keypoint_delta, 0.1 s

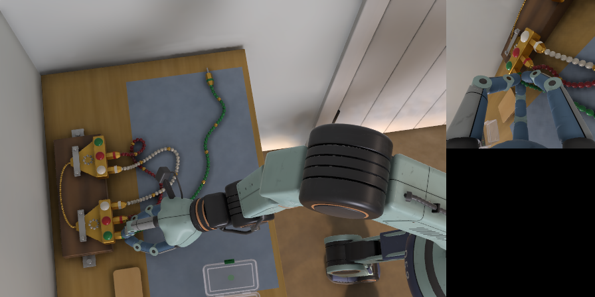R -163 1262 227, -86 50 -12, 50 87 6, 3, tips 0 -9 142, 9 5 147, -8 5 146. Base. Camera 1299, 1 96 30, 100 -1 0

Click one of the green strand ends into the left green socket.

R486501498477460497523540503t500529477i457476449m541476451 B500500500
